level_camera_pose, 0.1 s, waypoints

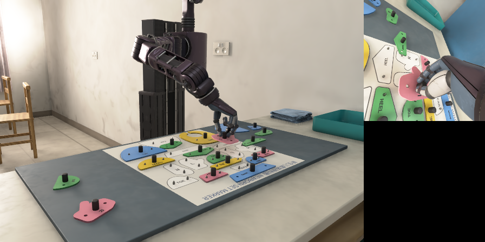R 133 252 910, 0 100 -1, 100 0 9, 7, tips 13 28 105, 20 45 105, 5 49 106, -8 34 51, -18 34 46. Base. Camera 333, 0 23 97, 100 0 0
R533563477500600499600500509007t500500500i500500500m500500500r500500500l500500500 B500500500

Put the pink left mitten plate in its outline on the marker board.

R533563477501600500600499508000t500505499i500499500m500496499r500500501 B496485500
